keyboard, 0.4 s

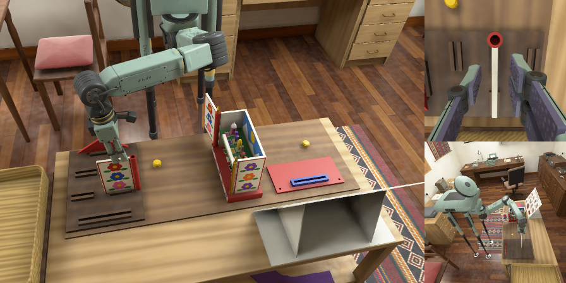R -240 824 705, 13 99 3, 22 0 -98, 32. Base. Camera 1782, 3 74 68, 100 -5 0

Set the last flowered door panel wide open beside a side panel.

> d1 f46 w1
